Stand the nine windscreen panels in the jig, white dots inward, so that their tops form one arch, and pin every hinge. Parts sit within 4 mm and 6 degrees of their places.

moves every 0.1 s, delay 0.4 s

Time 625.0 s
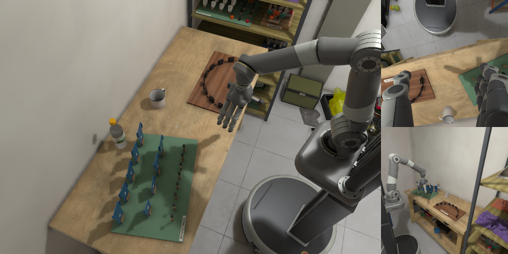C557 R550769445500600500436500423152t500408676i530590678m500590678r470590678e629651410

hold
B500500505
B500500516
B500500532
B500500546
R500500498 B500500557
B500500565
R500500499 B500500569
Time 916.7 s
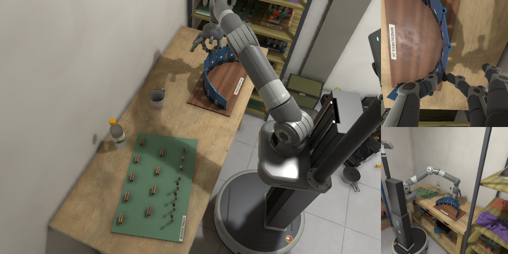C557 R526790567490599503404489526006t500484675i530595676m500513678r470595676e548693472

R500500500t500504499m500493498
Rt500499500m500501500
Rt500498500m500502500
R500500500t500497500m500503500
R500499500t500496500m500503500
R500498500t500490500i500514492m500510499r500514493
R500495500t500492500i500517491m500508499r500517491
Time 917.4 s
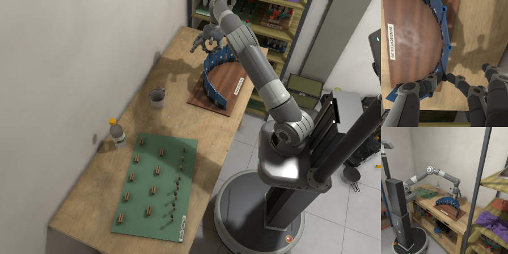C557 R526790567490599503404489526010t500483676i530595676m500515679r470595676e548693472

R500489500i500517490m500506500r500517490
R500483500t500498500i500516489r500516489
R502481502500503501500i500513490r500514490
R505482505500507500500i500511491r500511492
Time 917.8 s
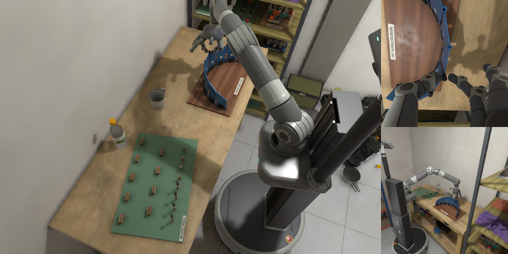C557 R526789567490599503404489526024t500476676i530605671m500522678r470605671e548692471

R509488509500510499500r500506495
R510495512500513499500
R511499512499514500500
R511500512499514500500r500502498e499511508
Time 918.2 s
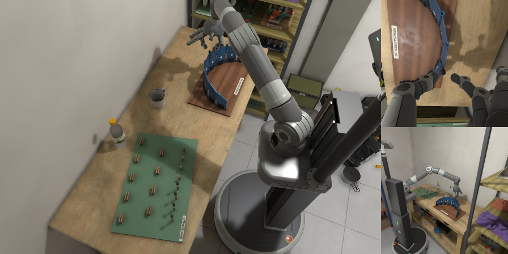C557 R527781568490599504406489531028t500473676i530621660m500525678r470622659e549690471

R512501512500515500500
R510502512500514500500
R510503511500512499500
R508505509500510499500
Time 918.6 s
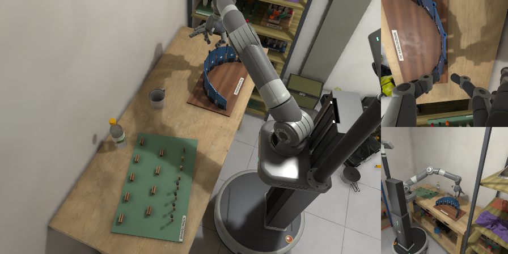C557 R532780574492600505414490550028t500473676i530624657m500525678r470623659e549694474

R505508505500507500500
R502508502
R501505501500501500500
hold
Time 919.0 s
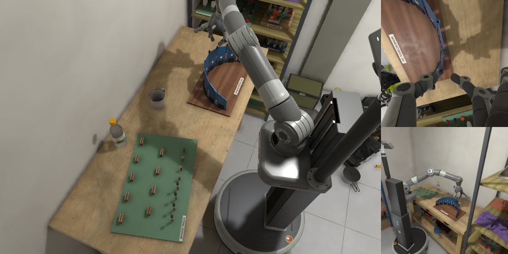C557 R536781579494600506425491566028t500473676i530624657m500525678r470623659e550698477

hold
hold
R501507498t500505500m500494500r500502498
R503515497
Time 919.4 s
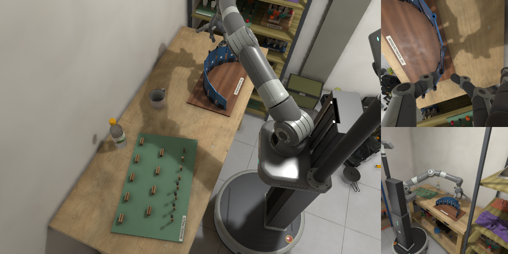C557 R536784579494600506427491568028t500473676i530624657m500525678r470623659e550700478

R502517498
R501514499t500505500m500494500
R500508499t500505500m500494500
R499503500m500494500
R500501500t500505500m500494500
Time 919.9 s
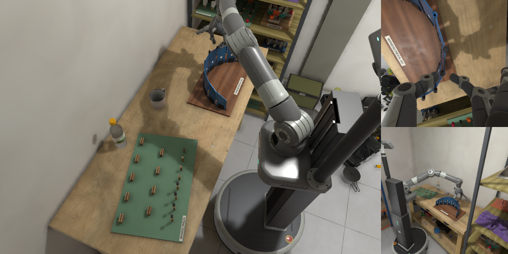C557 R537788579494600506427491568020t500477676i530624657m500520678r470622659e549700478

Rt500500501m500499499
Rt500506498i500498502m500490496r500501499
R500498500t500512495i500493506m500480491r500498502
R500493499t500517492m500474487r500494505
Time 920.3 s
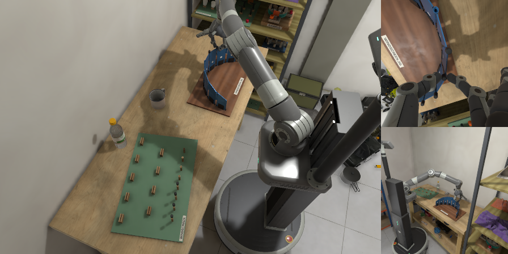C557 R537791579494600506427491568010t500481676i530624657m500515679r470622660e549701478

R501486499i500492506r500492507
R501476499t500517493i500492506m500475488r500491507
R500469499i500492506r500493505
R500469500i500492505r500495504
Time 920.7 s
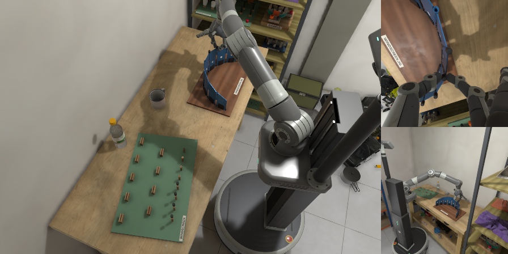C557 R537791579494600506427491568007t500483676i530621660m500513678r470620661e549700478

R500475500t500516493i500492505
R500483500i500492505
R500490500i500492505e499500499
R500495499i500492505
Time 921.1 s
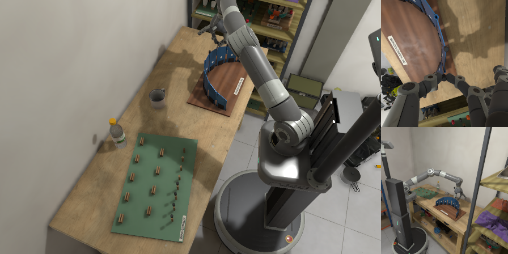C557 R537779578493600506427491568006t500483675i530612667m500513678r470611668e551696476

hold
R500500500
hold
R500501501
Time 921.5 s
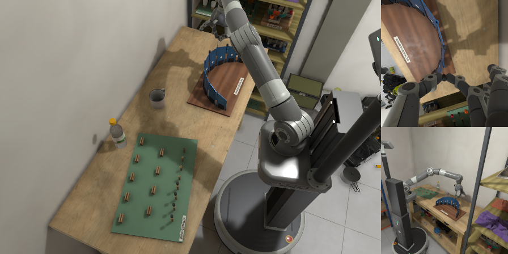C557 R537773578494600506427491568006t500483675i530602673m500513678r470606671e551695476

R499502503
R499504505499500500500
R500504504
R500503502
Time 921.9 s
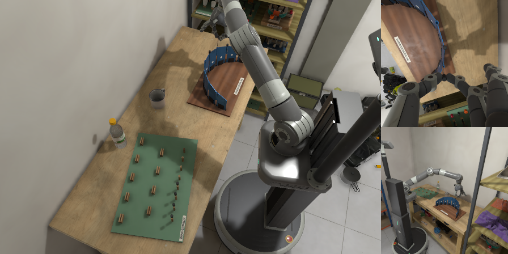C557 R537773578494600506427491568006t500483675i530598676m500513678r470606671e551695476

R500501500
hold
hold
R501502500501500500500
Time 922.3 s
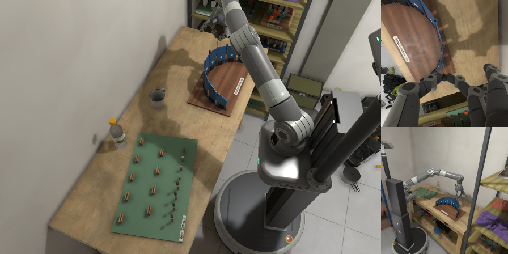C557 R537774580494600505427492568006t500483675i530598676m500513678r470606671e552698478

R501505499
R500509499
R499513500
R500518500
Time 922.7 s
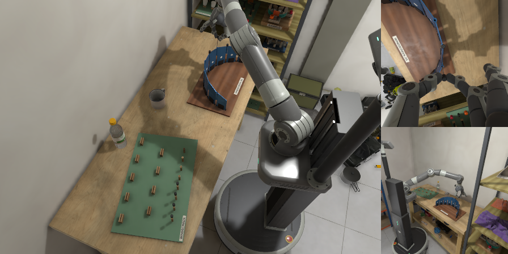C557 R537775580494600505427492568006t500483675i530598676m500513678r470606671e552698478

R500521500
R500522500
R500522500
R500519499
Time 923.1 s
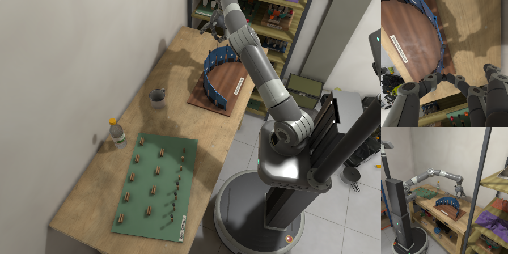C557 R537780580494600506427491568006t500483675i530598676m500513678r470606671e551699478

R500513500
R500506500
hold
hold
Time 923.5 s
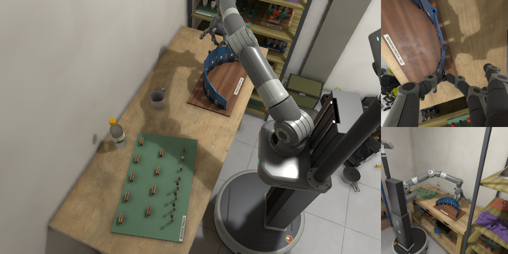C557 R537789580494600506427492568006t500483675i530598676m500513678r470606671e550702479

hold
hold
Rt500508497m500487495r500501499
R500500500t500501500m500499500r500501500
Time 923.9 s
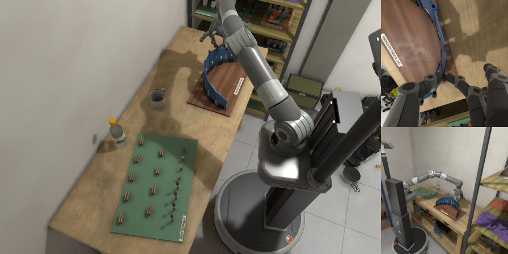C557 R537792580494600506427491568006t500484675i530598676m500513678r470606671e549702479

Rt500498500m500501500
R501500500t500497500m500502500r500502499
Rt500496499m500503499
R500499500t500492500i500508496m500508500r500505497
R500497500i500515491m500508500r500511492
R500496500t500496501i500518488m500506500r500513490
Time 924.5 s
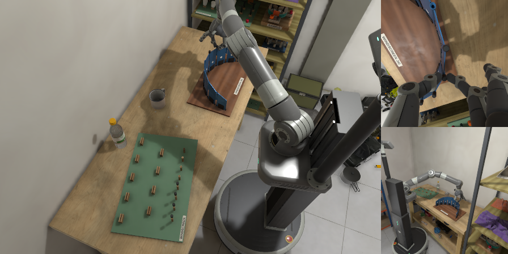C557 R537792580494600506427491568010t500482676i530598676m500515678r470606672e550702479

R500492500
R500485499i500510492r500509493
R499470495500499501500i500509492r500508493
R497458489i500507494r500505496e500480487
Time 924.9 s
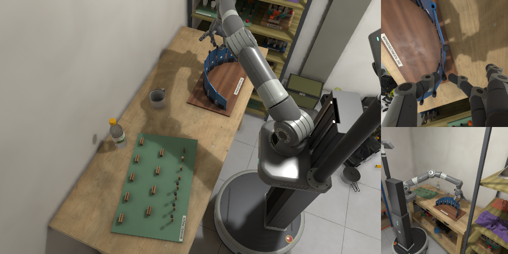C557 R537791580494600506427491568023t500475675i530608670m500522678r470613667e550702479

R494459477500498500500i500505496r500504497
R490469466500497499500i500503498
R487481456499496499500
R487492450499496500500
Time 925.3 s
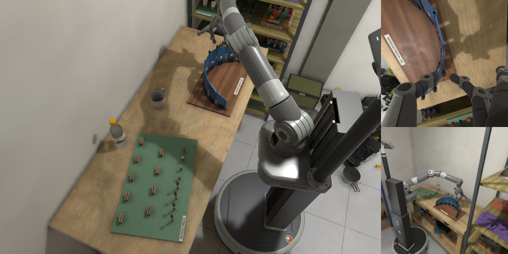C557 R537781579493600506427490567025t500475676i530621660m500523678r470622659e550696476

R487501448499496500500
R486506448499495499500e495476459
R486508448499495499500e496479460
R486510448499496499500e500481462
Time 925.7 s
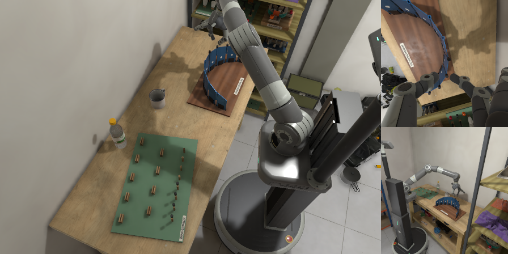C557 R532769563492600506424490564025t500475676i530625657m500523678r470624657e547680459

R486510448499496499500e504482464
R486509449499495500500e506483466
R486509449499495500500
R486510448499496499500
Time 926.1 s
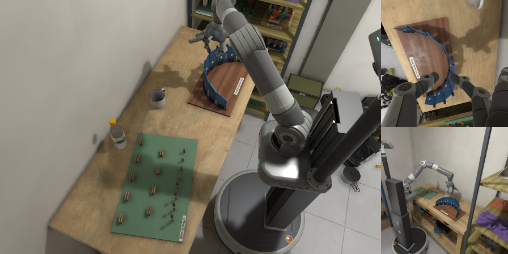C557 R526772539492600506419490558025t500475676i530625657m500523678r470624657e547670441

R486510448500496499500
R486509449500495500500
R487509449499495500500
R487509450499496500500
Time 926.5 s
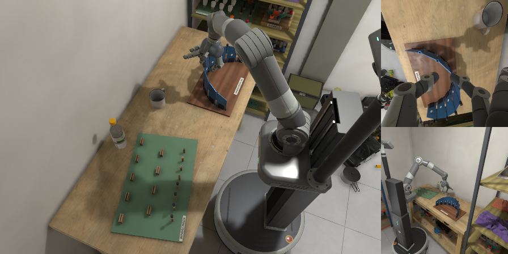C557 R520776516492600505415490552025t500475676i530625657m500523678r470624657e551662426

R486509449499496500500e511493477
R486509448499495499500
R486510449500495499500
R486510450500496500500
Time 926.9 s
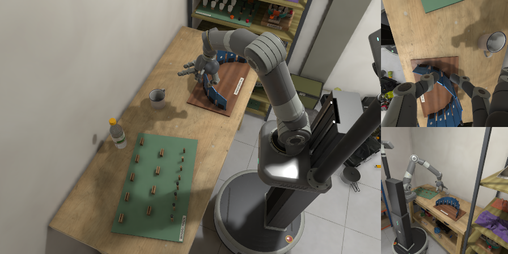C557 R514780493492600505412490546025t500475676i530625657m500523678r470624657e558657415

R487509449499496500500
R487509448499495500500
R486509449499495500500
R486509449500495500500
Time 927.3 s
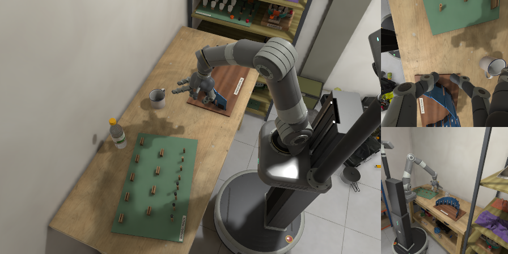C557 R508785470492600504409491540025t500475676i530625657m500523678r470624657e562655406

R486510449500495500500e501502481
R486509449499496500500e499503481
R486509449499496500500e498503482
R486509449499495501500e497504481
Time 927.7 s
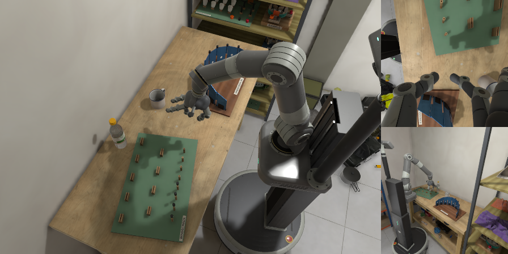C557 R501789447492600503406491534025t500475676i530625657m500523678r470624657e565654399

R487509449499495501500e496505480
R487509449500495500500e495506480
R486510450500496500500e494508479
R486511450499496500500e494510478
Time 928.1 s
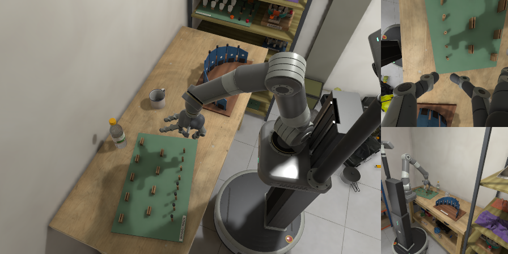C557 R495793424492600503404491527025t500475676i530625657m500523678r470624657e564656390

R487512450499495500500
R488513453499496501500
R489514461499497501500
R492515471500497500500
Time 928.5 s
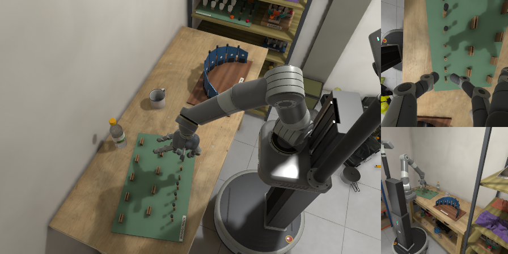C557 R489798401492600502403491521025t500475676i530625657m500523678r470624657e562659380

R495513483
R498510493
R500505499499500501500
R500501501
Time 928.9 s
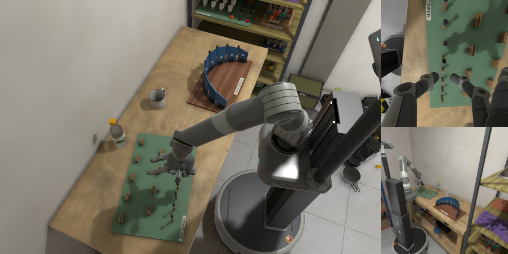C557 R484804382492600502401491515025t500475676i530625657m500523678r470624657e558665370

hold
hold
R500509500t500505500m500496500
R500518500m500495500
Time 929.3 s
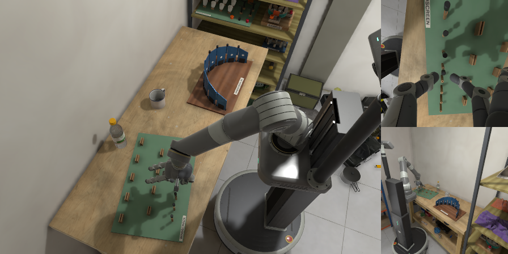C557 R483808379491600502401491514025t500475676i530625657m500523678r470624657e556666369

R500517500t500505500
R500510501t500505500m500495500
R501505500t500505500m500495500
R500502500t500505500m500495500
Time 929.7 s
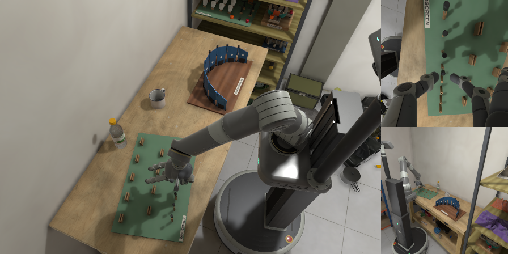C557 R483810379491600501401491514022t500477676i530625657m500522678r470624657e553668369

Rt500505500m500495500
Rt500503499m500495498
Rt500509496i500497503m500486494r500494505
R500498500t500515493i500493506m500477488r500493506
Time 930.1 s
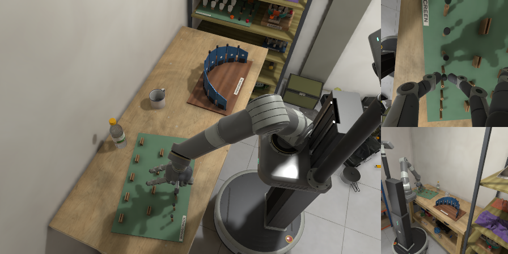C557 R483815379491600501401491514011t500482676i530625657m500516678r470624657e551670368

R500491500t500516492i500491508m500475487r500493506
R500482500t500517493i500492507m500474488r500492506
R500473500i500492506m500475488r500492506
R501469501t500516493i500492506r500492506e520487505
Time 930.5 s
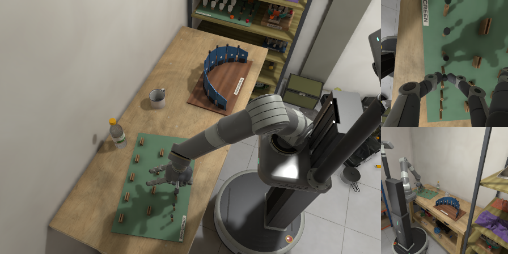C557 R483815379491600501401491514007t500484676i530624658m500514678r470622659e552669368

R501480501i500494504r500492505e513492502
R500494500i500494504r500492505e504498500
R499500500500501500500i500497502r500492505e500500499
Ri500496502r500492505
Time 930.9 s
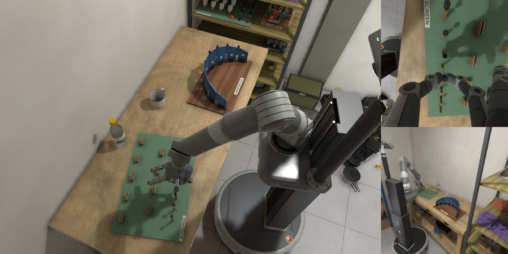C557 R483805379491600501401491514006t500485675i530613667m500514677r470613666e559664371

hold
R500499501
R500495504i500496502r500499500
R502489511i500495503
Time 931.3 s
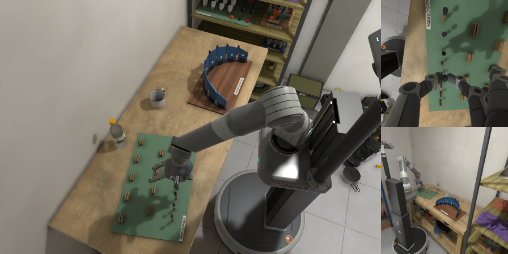C557 R483802379491600501402491515006t500485675i530607671m500514677r470604672e560664371

R506485526
R509485541i500496502r500498501
R510486549
R511487552
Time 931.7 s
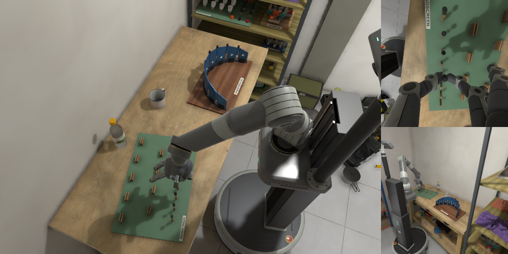C557 R483800380491600501402491515006t500485675i530603673m500514677r470599675e561662372

R511488552
R511490552i500499500r500499500e504494520
R511490552e503495518
R511490551e502496518
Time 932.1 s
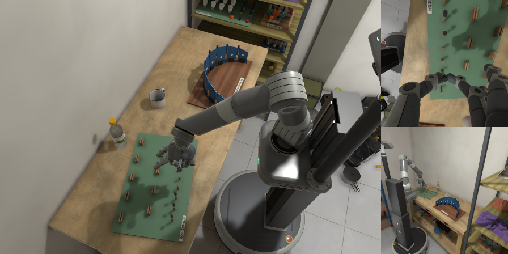C557 R487794399490600501402490515006t500485675i530598675m500514677r470597675e565657384

R510490552i500497501r500498500
R510490552
R510490552
R511490552
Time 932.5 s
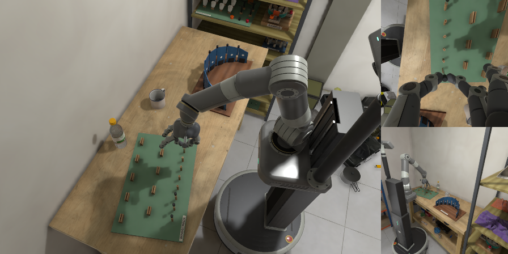C557 R492789422490600501402490515006t500485675i530597675m500514678r470596676e567654394

R511490552
R510490552
R510491552
R511491552e486506513
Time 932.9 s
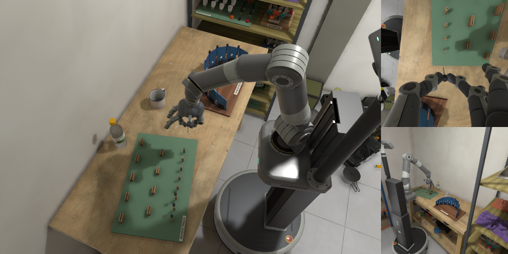C557 R497784445491600501402491515006t500485675i530594676m500514678r470594676e566653402

R511490552
R510490552
R511490552
R511490552
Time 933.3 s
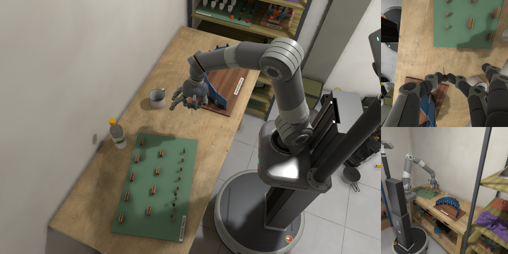C557 R502780469491600501402491515006t500485675i530594676m500514678r470594676e562655409

R511490552
R511490552501500500500
R511490552e485514526
R511491552
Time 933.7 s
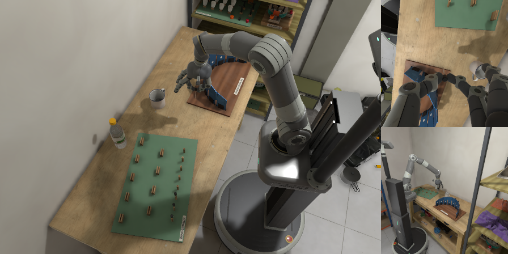C557 R506775492491600501402491515006t500485675i530594676m500514678r470594676e555658419

R510491552
R510492552501500500500
R511493551
R510496548
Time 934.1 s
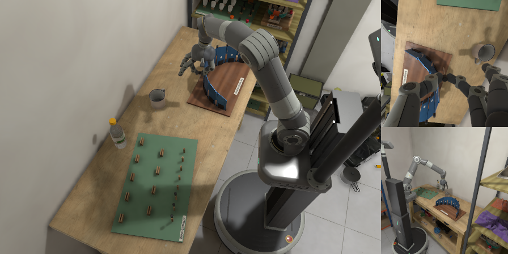C557 R512771515491600501401491515006t500485675i530594676m500514678r470594676e549665431

R509500542
R507505532e496519525
R504507519
R502508508
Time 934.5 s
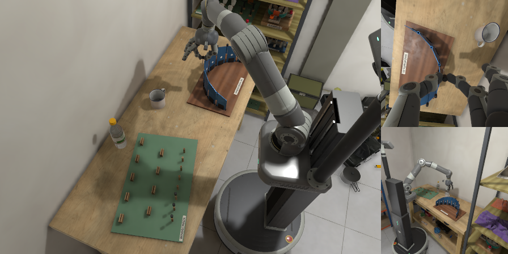C557 R516768538491600501401491514006t500485675i530594676m500514678r470594676e547674448

R501507502
R500505500
R500503500
R500502500
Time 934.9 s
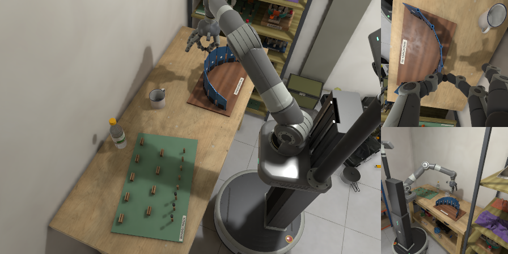C557 R519770551491600501401491514006t500485675i530594676m500514678r470594676e545680456

hold
hold
R500500499
hold
